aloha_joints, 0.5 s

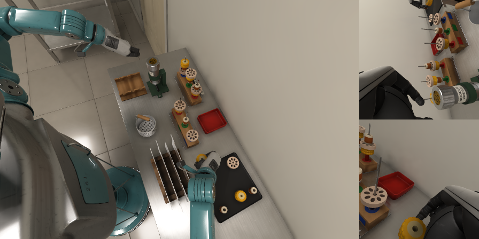R joints 55 49 -60 115 43 -63 63, 504 -149 112, -2 31 -95, 100 8 1, 24, tips 15 19 124, 15 72 125, 6 44 66. L joints 31 90 -19 131 68 -45 -24, 474 349 272, 58 32 -74, -50 87 -1, 14, tips 15 -26 125, 16 -67 126, 6 -44 74. Torso joints 322. Base. Camera 317 -204 822, 26 32 -91, 84 -53 5
[0.541, 1.574, -0.335, 2.281, 1.192, -0.779, -0.415, 0.15, 0.015, -0.026, 0.125, 0.016, -0.067, 0.126, 0.006, -0.044, 0.074, 0.960, 0.853, -1.049, 2.008, 0.747, -1.094, 1.099, 0.25, 0.015, 0.019, 0.124, 0.015, 0.072, 0.125, 0.006, 0.044, 0.066, 0.322, 0.000, 0.000, 0.000]

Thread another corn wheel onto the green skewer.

[0.541, 1.576, -0.336, 2.280, 1.193, -0.777, -0.415, 0.15, 0.015, -0.026, 0.125, 0.016, -0.067, 0.126, 0.006, -0.044, 0.074, 1.183, 0.586, -1.025, 1.991, 0.797, -1.413, 1.203, 0.10, 0.016, 0.025, 0.123, 0.016, 0.067, 0.125, 0.006, 0.044, 0.065, 0.322, 0.000, 0.000, 0.000]
